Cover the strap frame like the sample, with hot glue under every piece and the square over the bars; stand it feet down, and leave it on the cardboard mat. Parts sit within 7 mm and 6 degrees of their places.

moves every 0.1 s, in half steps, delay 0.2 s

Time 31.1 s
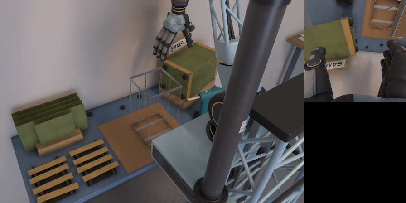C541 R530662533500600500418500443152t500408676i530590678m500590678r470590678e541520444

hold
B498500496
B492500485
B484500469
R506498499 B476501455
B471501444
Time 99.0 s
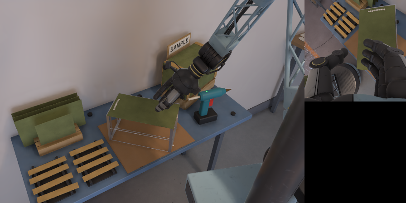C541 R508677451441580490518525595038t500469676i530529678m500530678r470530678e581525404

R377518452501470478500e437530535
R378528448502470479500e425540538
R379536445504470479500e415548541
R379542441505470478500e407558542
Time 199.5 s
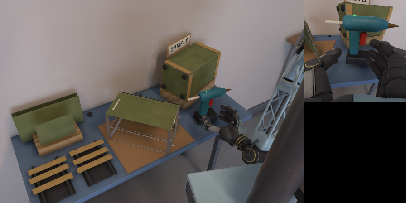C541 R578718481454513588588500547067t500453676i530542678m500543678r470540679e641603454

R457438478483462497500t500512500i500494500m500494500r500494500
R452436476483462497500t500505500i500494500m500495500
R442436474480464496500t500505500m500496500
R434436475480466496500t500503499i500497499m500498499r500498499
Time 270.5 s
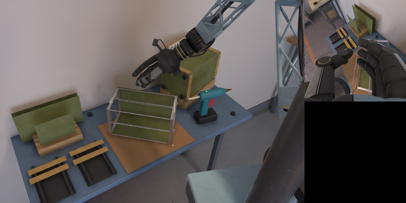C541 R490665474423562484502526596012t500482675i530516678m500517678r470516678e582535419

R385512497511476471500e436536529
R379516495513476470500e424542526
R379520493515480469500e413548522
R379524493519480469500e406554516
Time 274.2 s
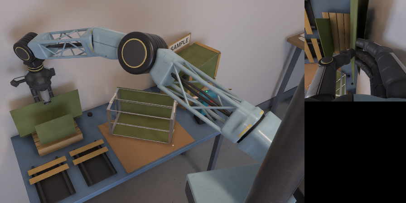C541 R389688475491599515449483584000t500488675i530508678m500508678r470509678e501593420

R515400476515498509500
R511406480517482490500
R505414487519462465500
R496430495520450447500
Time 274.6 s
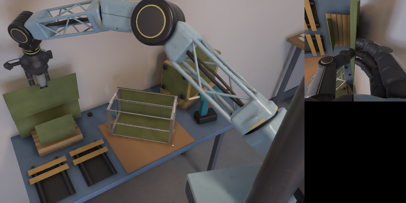C541 R391667471485596524449472581000t500488675i530508678m500508678r470509678e508575416

R500440504520446438500
R513454509521444434500
R523470512520444432500
R535490510518444433500
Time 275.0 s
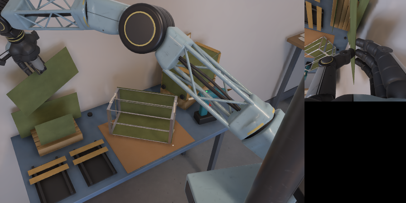C541 R393649471509592539415487550000t500488675i530507678m500508678r470509678e494582404

R548508509517444431500
R559524509516448433500e507472486
R561538503516452438500e516462491
R564546502513452441500
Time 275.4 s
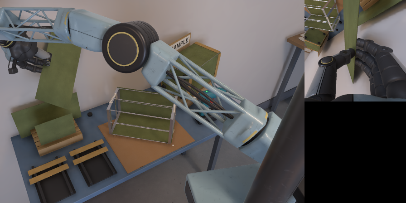C541 R400646473529578556404523517000t500488675i530508678m500508678r470509678e490584398

R568552496509454443500i500487494m500489495r500492496
R571558492508458446500
R574568489507458448500
R578576482505458447500
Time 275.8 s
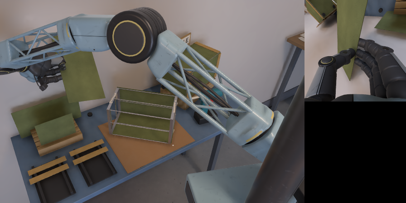C541 R416657473536555576425565488000t500489675i530511679m500509679r470508678e495572395

R581580476502458446500
R582582472499458450500e510482493
R580582468496460453500e508486499
R570570471493468461500
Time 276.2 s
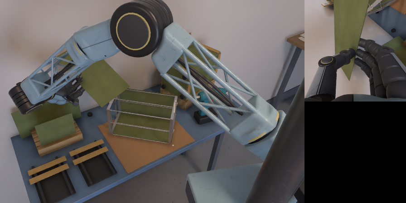C541 R431670470530540587456586475000t500489675i530511679m500510679r470508678e497568393

R553554476489476472500
R529530487491486484500
hold
hold
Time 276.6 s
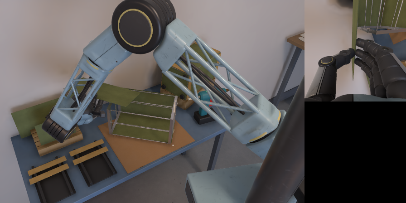C541 R446686464517536591492593464000t500488675i530508678m500508678r470508678e499565392

hold
R552502503501490502500
R606504507500480504500
R638504504501480506500e559442513
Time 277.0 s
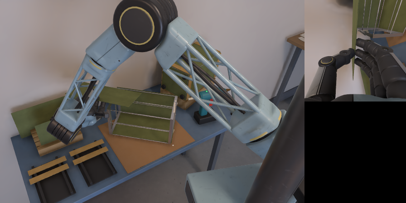C541 R447686464516537591493593463000t500488675i530508678m500508678r470508678e501562392

R647508495i500490496e551458516
R636516491
R609518494
R578520502
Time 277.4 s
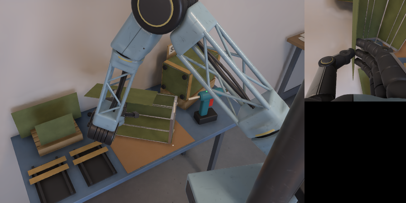C541 R472688465505537593494593463000t500488675i530508678m500508678r470508678e510554394

R545524506
R522520505
R509514505
R503510503t500509496i500495498m500494498r500495498
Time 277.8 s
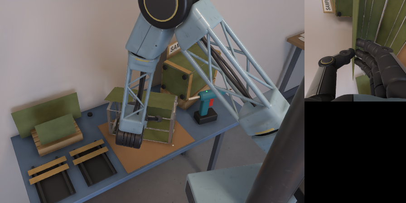C541 R490692464505537593494593463000t500488675i530508678m500508678r470508678e512553397

R501506502t500501500i500499500m500499500r500499500
Rt500499500i500501500m500501500r500501500
hold
Rt500500499i500501499m500501499r500501499
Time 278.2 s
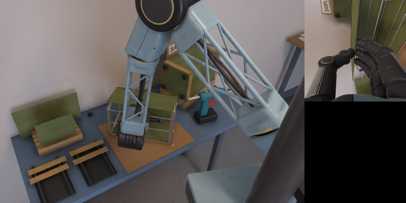C541 R491694465505537593494593463000t500488675i530508678m500508678r470508678e511555399

Rt500499500m500501500r500501500
Rt500496500i500504500m500505500r500505500
Rt500493500i500507500m500507500r500507500
Rt500494500m500506500r500505500
Rt500498500m500503500
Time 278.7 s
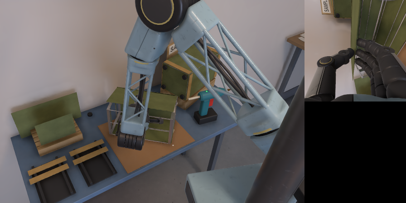C541 R491694465505537593494593463004t500485675i530512678m500512678r470512678e511555399

R500498489i500501500
R493498466
R489508461501504497500
R490528487506516493500
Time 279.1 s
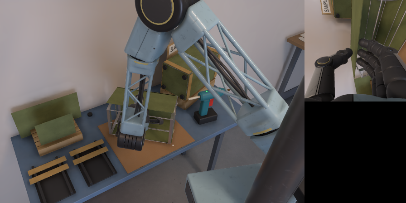C541 R490694462505537593494593463012t500481675i530517678m500516678r470516678e510555397

R492534510507522492500
R496520511
R500502500502504499500
hold
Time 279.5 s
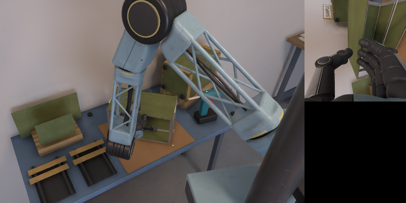C541 R489699461517533593495594467011t500481675i530516677m500515678r470516678e504562397

hold
hold
R500492485
R495482469
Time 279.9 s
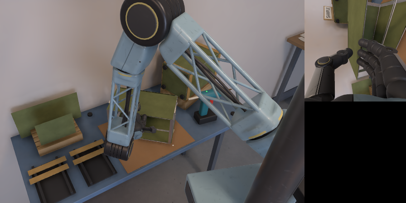C541 R489699461517533593494594468011t500481675i530516678m500516678r470516678e503563397

R490460449
R490442443503504501500t500498501i500503501m500503500r500503501
R494448459513526509500t500494501i500506501m500506500r500507501
R501466478523550518500t500491500i500509500m500509500r500510500e474524492
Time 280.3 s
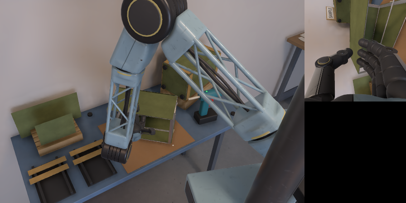C541 R487691452517532593494595468012t500481676i530517678m500517678r470516678e505557390

R503472483526562523500t500489500i500511500m500511500r500511500
R512462479522566525500t500488500i500512500m500512500r500512500
R521448469517566528500t500487500i500512500m500512500r500512500
R527438462511566530500t500487500i500512500m500512500r500512500
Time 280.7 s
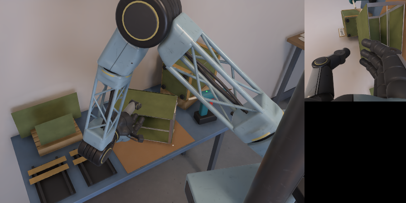C541 R489683446550524583470595491034t500471676i530528678m500528678r470528678e501560389

R535428456505566531500t500487500i500512500m500512500r500512500
R541420451500564533500t500489500i500510500m500510500r500510500
R545416449493560534500t500493500
R547416448489554534500
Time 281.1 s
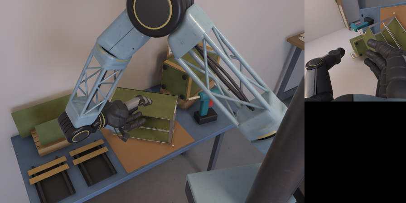C541 R497669436576536555450585514062t500457676i530542678m500542678r470542678e511549388

R548420450486548533500
R549424454483542534500
R548428456482538532500
R547430459480536533500
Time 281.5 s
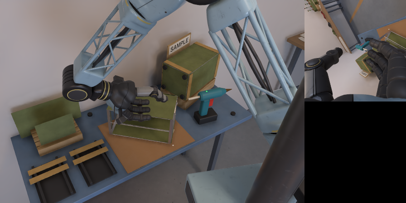C541 R505654425578556527438575524068t500453676i530545678m500545678r470545678e527535386

R549434463477534532500
R550436464476532535500
R554440469473532538500
R556440473470532540500
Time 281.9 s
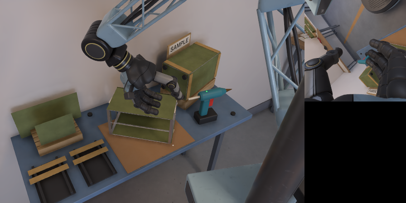C541 R516638415562578496426560531068t500453676i530545678m500545678r470545678e558518374

R558446478467532543500
R560456486465534549500
R562470501465536553500
R559488515466536555500
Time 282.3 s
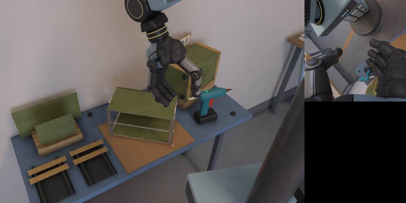C541 R528627409530589465417542537068t500453676i530545678m500545678r470545678e578511360

R555508530467538554500
R552526542469538553500
R549544555476540553500
R547560564480542548500
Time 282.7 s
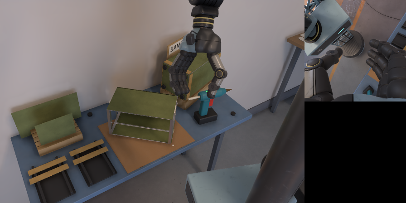C541 R537627412488582444416521550068t500453676i530545678m500545678r470545678e584510358

R541572567485544544500
R537578567491542539500
R533580564495542533500
R531582563498540529500
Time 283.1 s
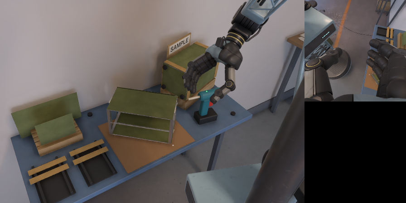C541 R545640426444562445431502572068t500453676i530545678m500545678r470545678e586514379

R529586564501540526500
R531586563504542524500
R532586560507542521500
R531588558508542518500
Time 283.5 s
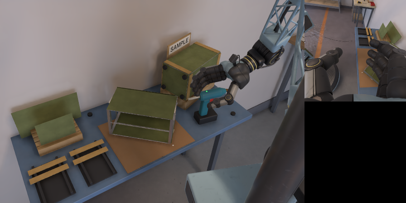C541 R552660443416543469460488591068t500453676i530545678m500545678r470545678e596528410

R528590557508542518500
R529588555510542517500
R532586551511542515500
R532584547512542512500e564590568
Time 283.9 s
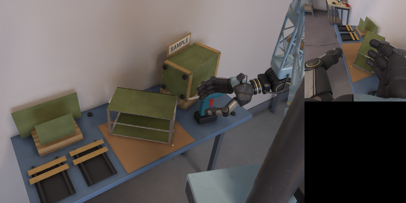C541 R558676455406533495488480597068t500453676i530545678m500545678r470545678e606541425

R531582545512544512500e564596563
R530580541510544513500
R530576537510544513500
R531572534510546513500
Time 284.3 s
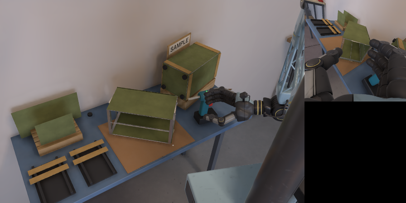C541 R566694466406522527521472594068t500453676i530545678m500545678r470545678e621561441

R529568531507550515500
R530564528503552516500e564618526
R530558524499556518500e561616519
R527550521493562523500e561616510
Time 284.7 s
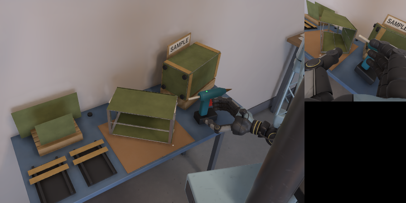C541 R575711475423509563559472576068t500453676i530545678m500545678r470545678e640592451

R520538520486564526500
R508524518476560530500
R498510514479544527500
R494500507489522514500
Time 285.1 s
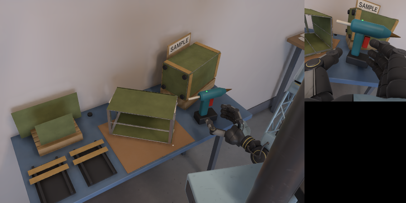C541 R581720479452506588587488548069t500453676i530545678m500545678r470545678e650609452

hold
hold
R497498499
hold
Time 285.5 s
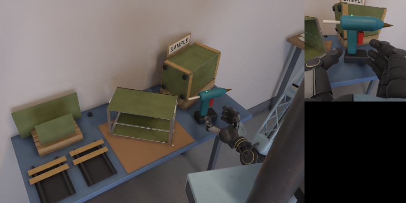C541 R581721481466509593594500535068t500453676i530545678m500545678r470545678e653615451

hold
R496498502
hold
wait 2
R491502528500502500500
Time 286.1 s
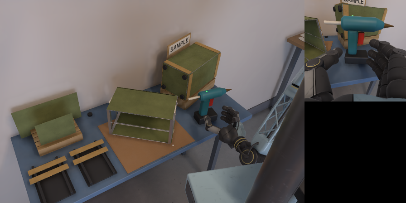C541 R580721481465509593594500535068t500453676i530545678m500545678r470545678e653615451

R479506556
R474506569500502500500
R475506566
R481504555
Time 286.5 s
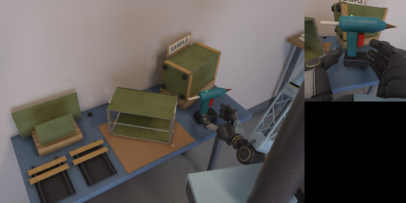C541 R577722489466509594594500534068t500453676i530545678m500545678r470545678e649614453

R486504542
R490502526
R495500513
R498500505
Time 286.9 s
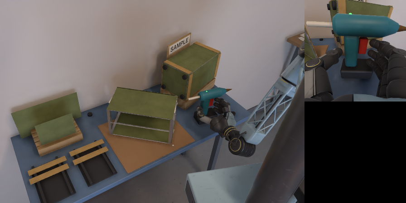C541 R574722499467509594594500534068t500453676i530545678m500545678r470545678e646614454

hold
hold
Rt500502500i500498500m500498500r500498500
Rt500505500i500495500m500495500r500495500
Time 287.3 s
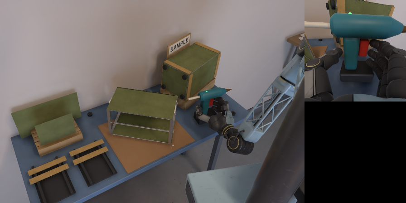C541 R573723501467509594594500534068t500453676i530545678m500545678r470545678e646613455

hold
Rt500505500i500495500m500495500r500495500
Rt500505500i500499500m500499500r500495500
Rt500505500r500495500
Rt500500499r500495500
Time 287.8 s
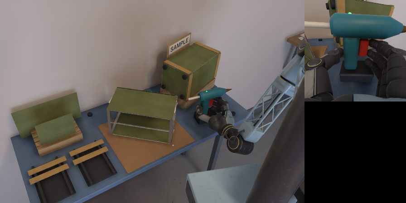C541 R573723501467509594594500533060t500458676i530541678m500541678r470539678e646613455

Rr500495500
Rt500499500r500494500
Rr500494500
Rr500494500
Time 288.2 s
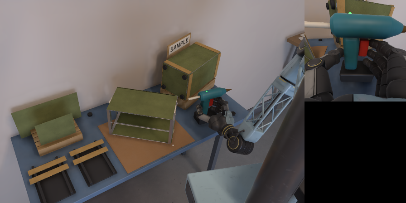C541 R573723501467509594594500533061t500458676i530541678m500541678r470533678e646613455

Rr500494500
Rr500494500
Rr500494500
Rr500494500
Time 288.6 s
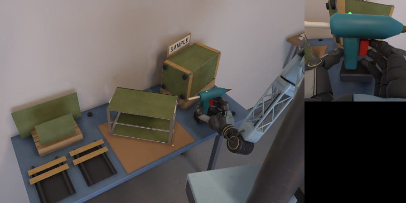C541 R573723501467509594594500533061t500457676i530541678m500541678r470526678e646613455

Rr500494500
Rr500494500
Rr500494500
Rr500494500
